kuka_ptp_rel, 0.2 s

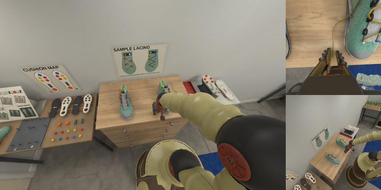R joints -3 -34 58 117 -1 25 5, 387 22 983, 23 0 -97, -1 -100 0, 18. Torso joints 245. Camera 38 186 1726, 57 -9 -81, -16 -99 0

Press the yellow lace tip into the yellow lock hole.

PTP_REL {A1 1.03, A2 7.91, A3 -1.30, A4 -8.41, A5 1.96, A6 10.62, A7 -2.56}
SET_torso({t1 1.0})
